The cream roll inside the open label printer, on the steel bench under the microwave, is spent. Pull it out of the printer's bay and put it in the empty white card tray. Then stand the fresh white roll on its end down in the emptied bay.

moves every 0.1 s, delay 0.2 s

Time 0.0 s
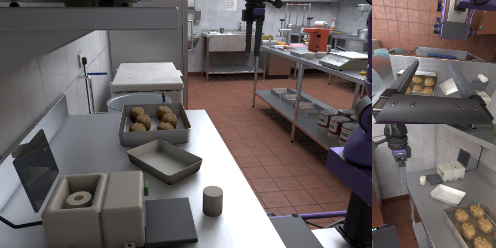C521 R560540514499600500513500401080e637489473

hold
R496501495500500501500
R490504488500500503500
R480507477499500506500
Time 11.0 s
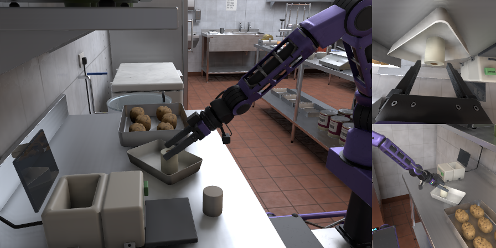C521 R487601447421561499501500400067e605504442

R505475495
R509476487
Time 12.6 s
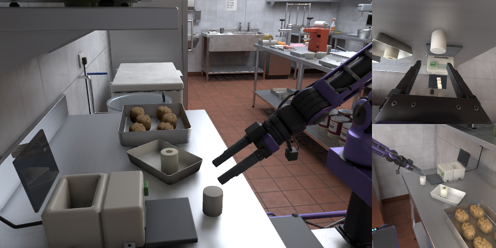C521 R522592399421561494507500400067e645505415

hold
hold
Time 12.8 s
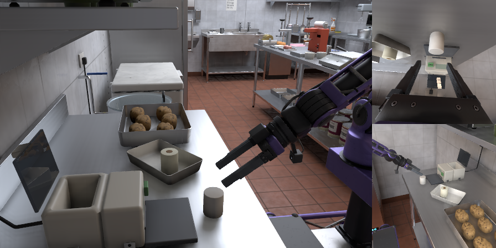C521 R522592399421561494507500400067e645505415

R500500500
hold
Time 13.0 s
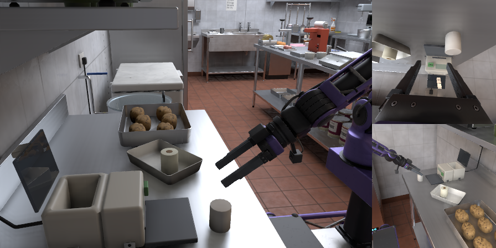C521 R522592399421561494507500400067e645505415

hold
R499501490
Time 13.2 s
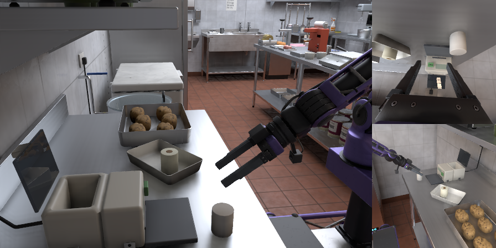C521 R522592399421561494507500400067e645505415

R498502479
R498505470
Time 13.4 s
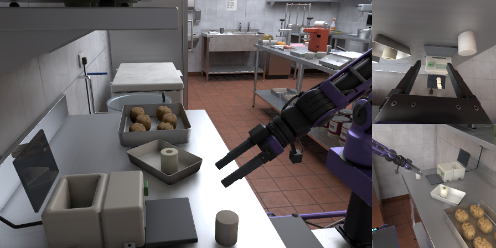C521 R522592399421561494507500400067e645506414

R497507466
R496513472
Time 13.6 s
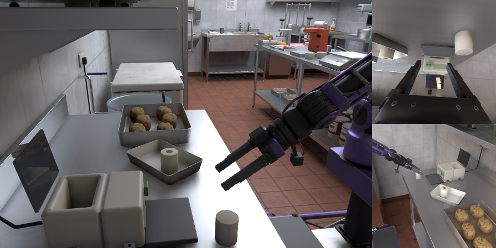C521 R521592393421561494507500400067e645508410

R496518483
R497517493
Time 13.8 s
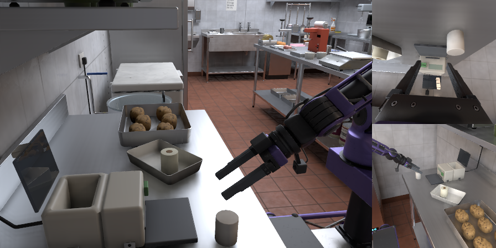C521 R520595385421561495507500400067e645512406

R498513498
R499509500
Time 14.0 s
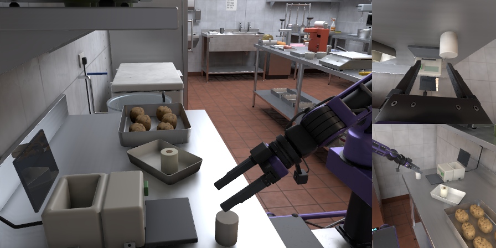C521 R519599383421561495507500400067e643515403

R499506500
hold
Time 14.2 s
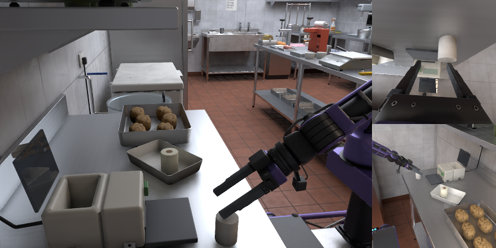C521 R519601383421561494507500400067e643516402

R500505501501500499471
hold
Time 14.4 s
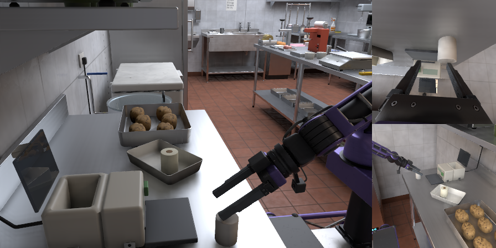C521 R519601383420560494507499400067e643516402

hold
hold
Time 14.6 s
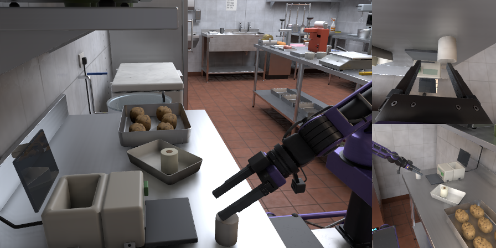C521 R519601383420560493507499400059e642516402

hold
hold
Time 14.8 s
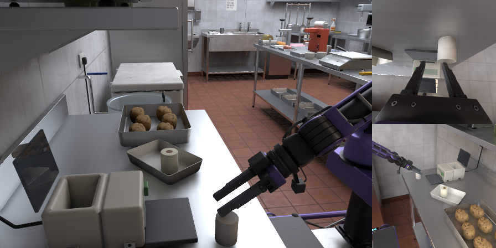C521 R519601383420560493507499400038e642516402

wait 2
R502496501
R504488499501500499528
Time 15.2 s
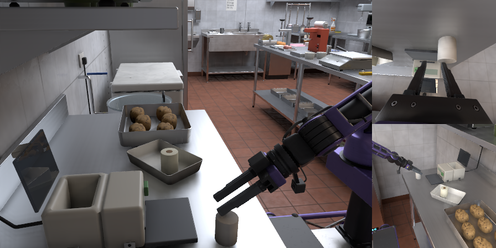C521 R519601383420560494507499400038e643516402

R507483492
R511486484
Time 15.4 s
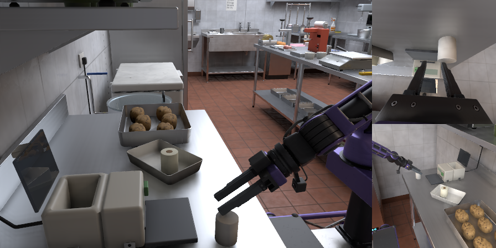C521 R520599383421561494507500400044e644515404

R511491483
R509495486
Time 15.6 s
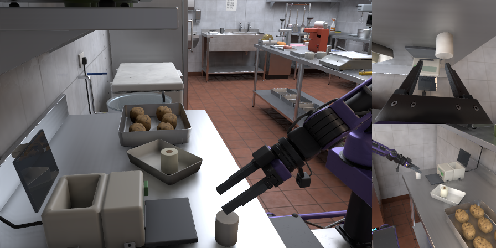C521 R522595379421561494508500400066e647514404

R504498492
hold
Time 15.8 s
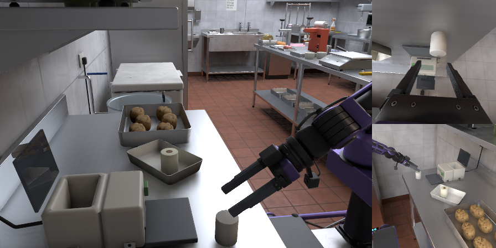C521 R524594376421561494507500400066e649515403

R500500500
hold
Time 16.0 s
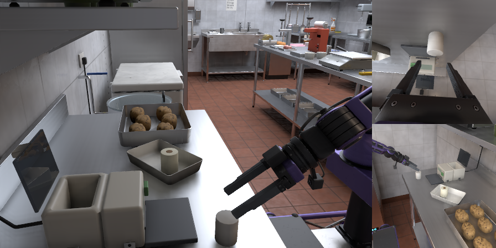C521 R524594376421561494507500400066e649515403

R500501500
R497506499
R494511499
R492513499
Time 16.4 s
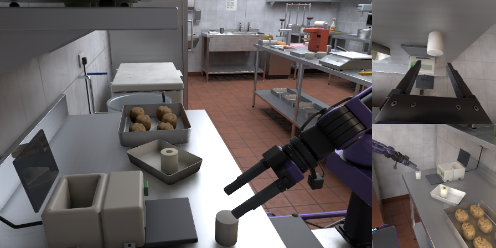C521 R524595376421561494507500400066e649516402

R494513500
R496512499
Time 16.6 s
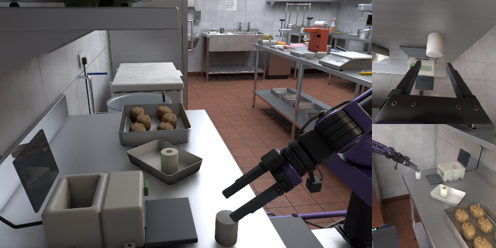C521 R522598375421561494507500400066e647517401

R497508500
R498505500
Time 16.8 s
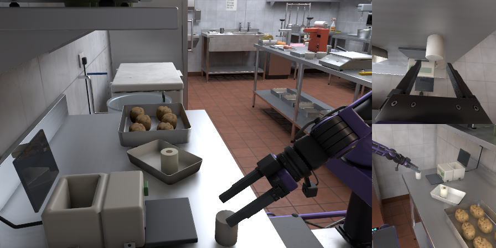C521 R521600375421561494507500400066e645519400

R499504500
hold
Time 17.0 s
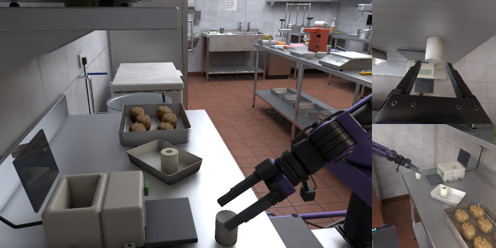C521 R521602375421561494507500400066e645519399

hold
R499500500500500500472
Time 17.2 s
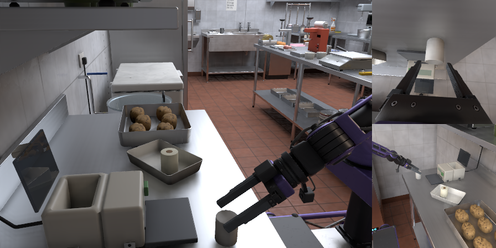C521 R521602375421561494507500400066e645520399

hold
hold
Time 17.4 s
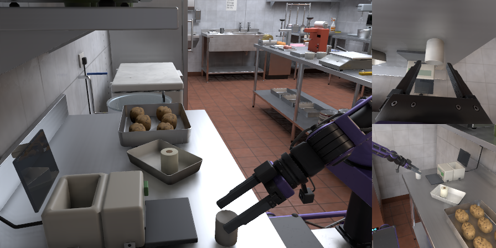C521 R520602375421561494507500400066e644520399

hold
hold
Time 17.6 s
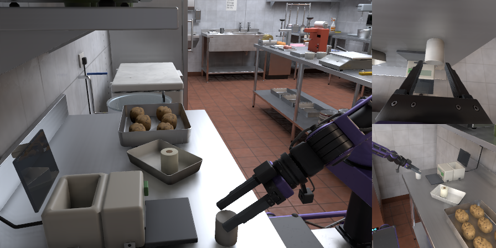C521 R520602375421561494507500400047e644520399

hold
hold
R500500500500500500490
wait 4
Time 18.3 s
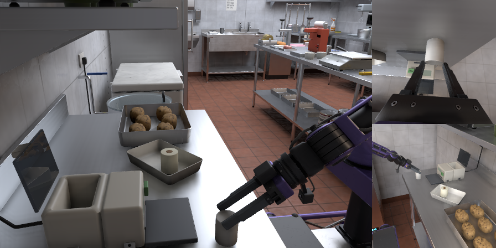C521 R520602375421561494507500400046e644520399

hold
hold
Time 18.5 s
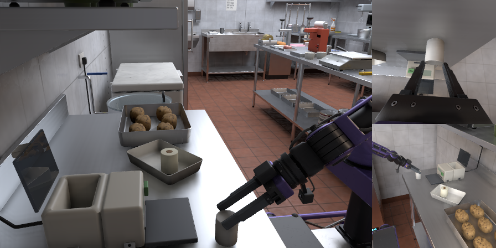C521 R520602375421561494507500400046e644520399

R499491500
R497479501
R494466501
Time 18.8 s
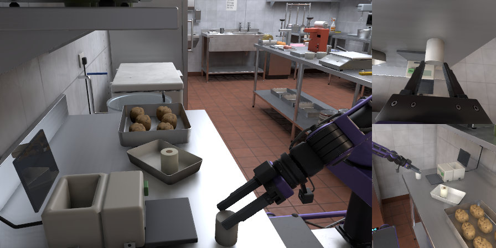C521 R520602375421561494507500400046e644519400

R489458501
R479457502e483480523
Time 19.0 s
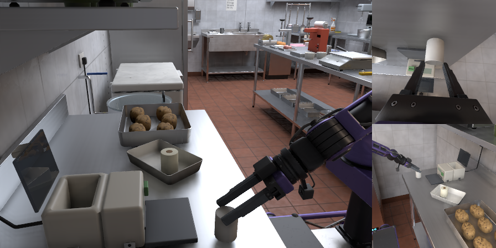C521 R519596375421561494508500400046e644516403

R468461504500499500500e472484522
R459469504
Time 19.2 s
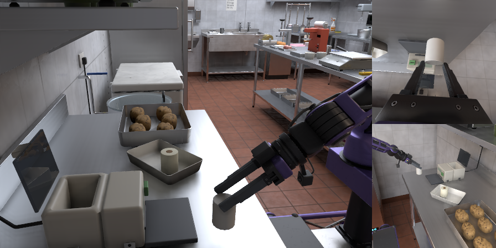C521 R517587376421561494507500400046e641511407

R455475504500498500500
R451481504
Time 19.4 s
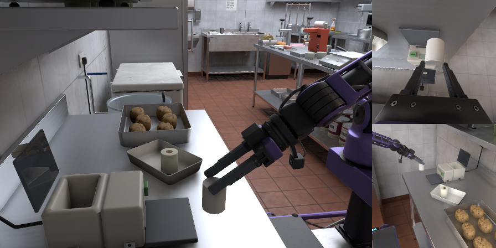C521 R509579377421561494508500400046e634509411

R449486505
R449492504499499501500
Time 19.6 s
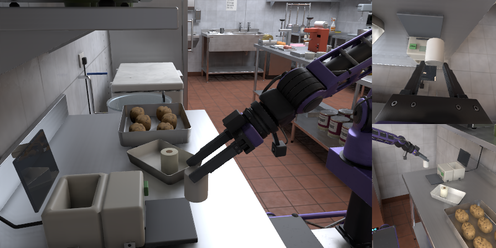C521 R499574377422562493509500400046e625510414

R448495505499498501500
R448497505
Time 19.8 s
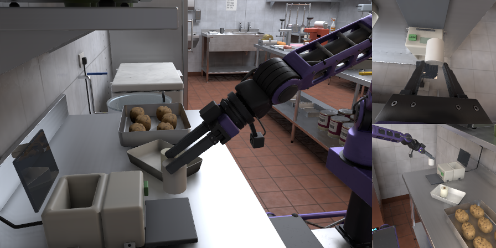C521 R488572378422562493509500400046e615514415

R448499505
R447501504500499500500
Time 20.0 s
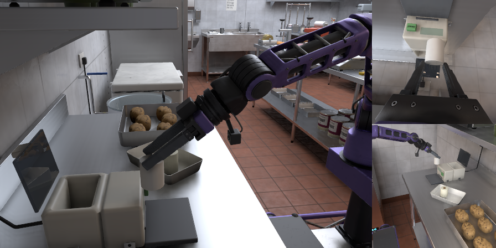C521 R476571380422561492510500401046e605518417

R449502504
R458504504500499501500
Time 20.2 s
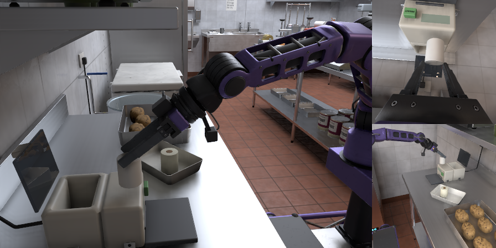C521 R465571381422562492511500401046e594526419

R467504502500499502500
R474503501499499503500
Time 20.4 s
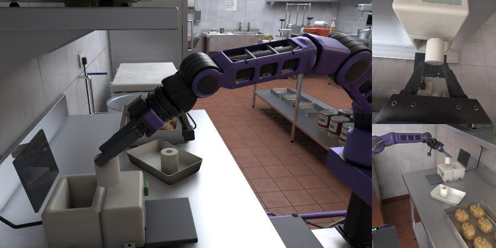C521 R455572382422562492511500401046e584537422

R480505501499500504500
R487503501499500505500
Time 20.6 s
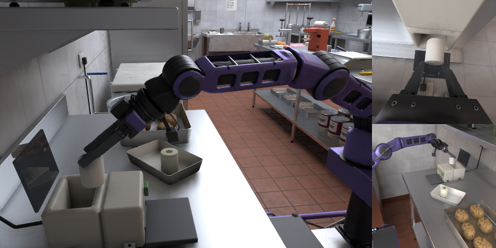C521 R448573383421561491512500401046e577546425

R493501499
hold
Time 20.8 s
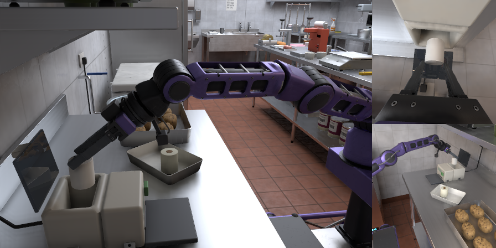C521 R444574383419558490512500401046e575550426

R500500500
hold
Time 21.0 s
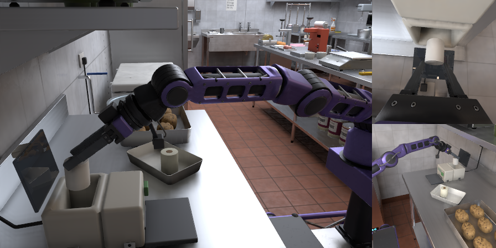C521 R443574383419557490512500401046e574552426

hold
R499510499
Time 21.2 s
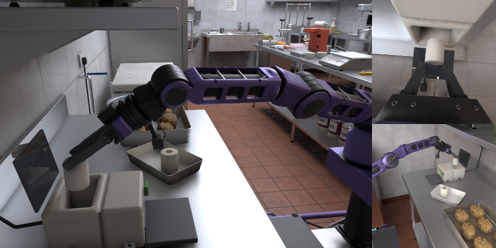C521 R443574383419557490512500401046e574551426

R497521499500500499500
R496531500501500498500
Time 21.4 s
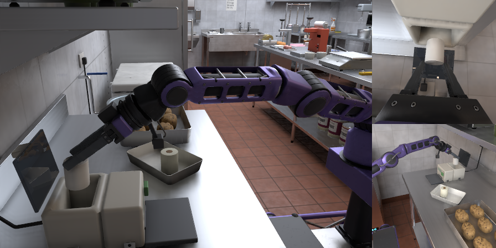C521 R443576383419557490512500401046e575551426

R496535500501500498500
R497534499500500499500
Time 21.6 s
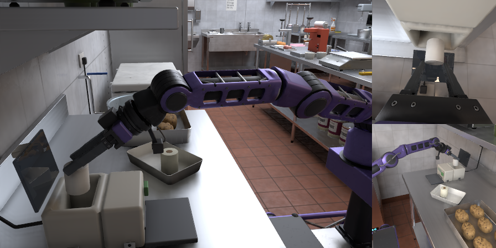C521 R443580383419558490512500401046e573555426

R497532500500500499500
R497524500500500499500
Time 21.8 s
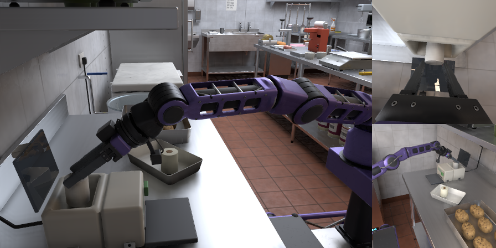C521 R442588383420559491512500401046e573557425

R498516500
R499510500
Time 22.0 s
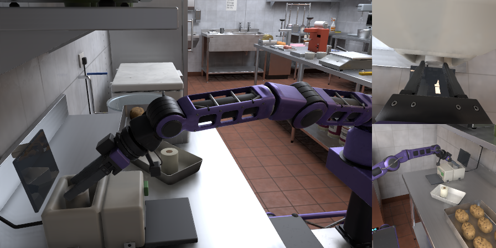C521 R441595383420560491512500401046e572560425

R500506499
hold
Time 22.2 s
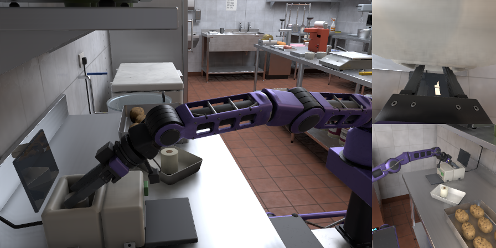C521 R441598383421560491512500401046e572561425

hold
hold
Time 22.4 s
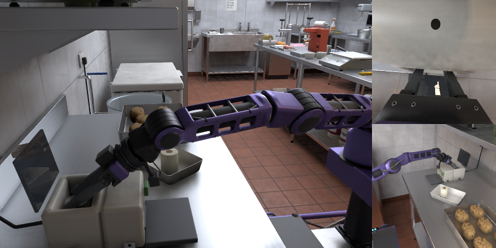C521 R441598383420560491512500401046e572561425

R500502500500500499518
hold
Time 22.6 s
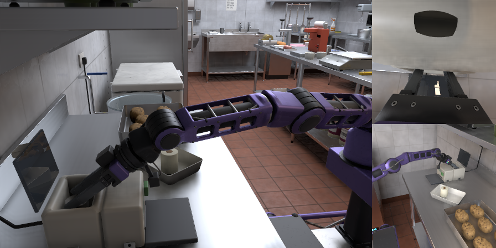C521 R441598383420560491512500401046e572561425

hold
hold
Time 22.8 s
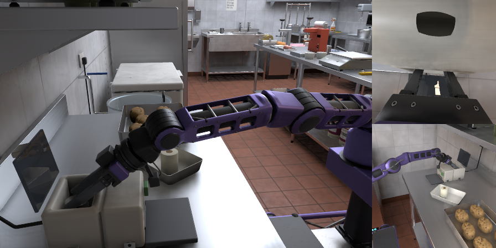C521 R441599383421560491512500401060e571563425

R501496501
R503489501
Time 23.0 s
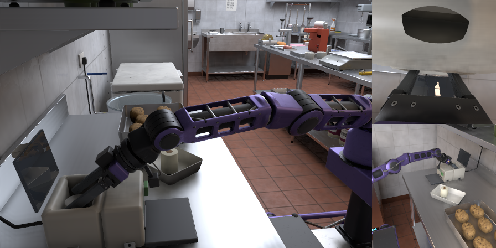C521 R441599383421560491512500401064e571563425

R507477500
R512468501500500499500
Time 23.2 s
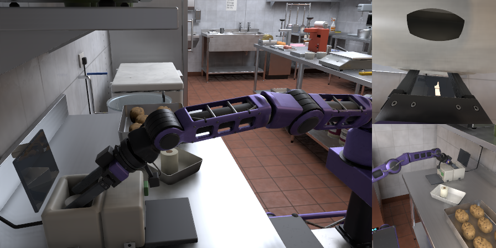C521 R441598383421560491512500401064e572560425

R519463502500500499506
R528465504
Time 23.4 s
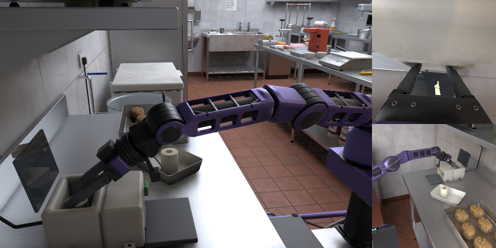C521 R443592383421560491512500401064e575552424

R534468504500500499507
R536469504
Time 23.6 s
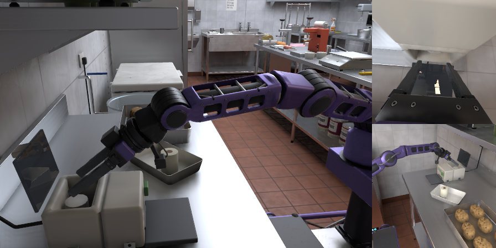C521 R449582384421561490512500401070e581540422

R533473505501500499503
R530477504
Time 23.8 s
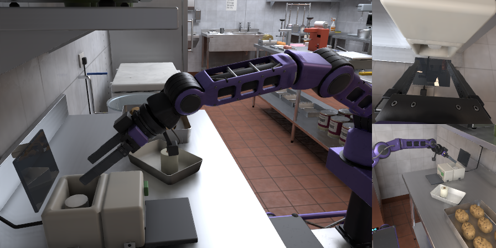C521 R455577384421561490512499401075e589529422

R523482503
R516488502
